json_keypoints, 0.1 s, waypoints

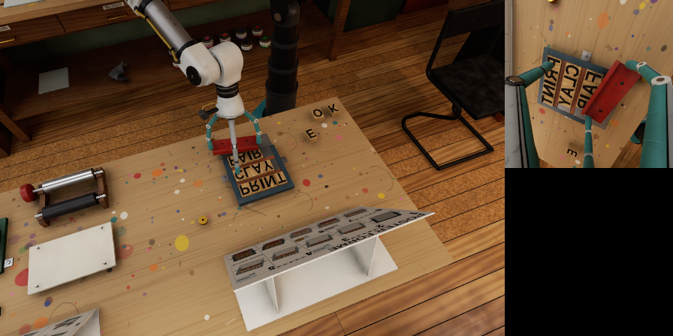R 189 -632 62, 18 -20 -96, -62 73 -27, 159, tips 0 -85 199, 75 42 199, -76 42 199. Base. Camera 559 -1060 839, -32 44 -84, 83 55 -3
{"arm": {"points": [166.5, -607.6, 177.8, 244.4, -697.4, 86.9, 132.9, -566.3, 37.9], "thumb": [0.0, -84.5, 199.5], "index": [75.5, 42.2, 198.8], "middle": [-75.6, 42.2, 198.8]}, "base": [0.0, 0.0, 0.000]}

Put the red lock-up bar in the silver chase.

{"arm": {"points": [180.0, -576.1, 171.7, 269.2, -648.6, 82.7, 148.2, -549.5, 32.3], "thumb": [0.0, -84.7, 199.2], "index": [48.6, 38.2, 202.8], "middle": [-49.1, 38.1, 202.4]}, "base": [0.4, 0.2, 0.000]}
